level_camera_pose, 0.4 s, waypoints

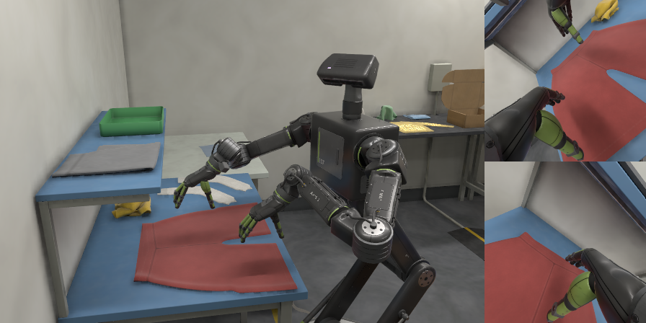R -167 585 1305, -8 100 0, -99 -8 -8, 96, tips 15 -12 123, 21 106 124, 4 106 125, -13 107 122, -28 104 102. L 53 629 1169, 0 100 0, 100 0 0, 96, tips 15 12 123, 21 -106 124, 4 -106 125, -13 -107 122, -28 -104 102. Base. Camera 1574, 0 31 95, 100 1 0
R458646576492600500401492492096t500500500i500500500m500500500r500500500l500500500 L513657542500600500600500500096t500500500i500500500m500500500r500500500l500500500 B500500500

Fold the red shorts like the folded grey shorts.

B522550588
